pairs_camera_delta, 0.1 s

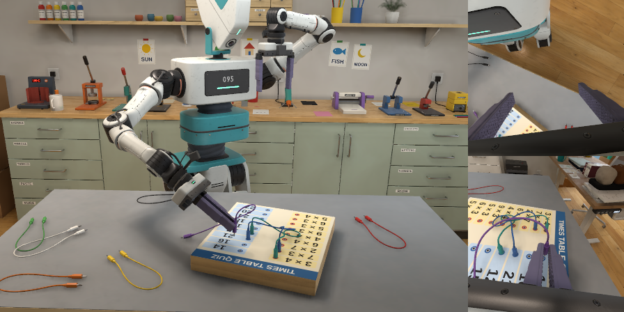R -8 186 1171, 77 64 -9, -33 28 -90, 10. L 154 -264 1648, -1 95 30, 85 -15 50, 128. Base. Camera 660, 1 -95 -30

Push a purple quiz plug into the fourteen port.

R: position x=+14 y=+20 z=+3 rotation rx=-0.9 ry=+1.3 rz=-2.5 grip=-10 | L: position x=+0 y=+0 z=+0 | base forward=+0 left=+0 turn_left=+0.0
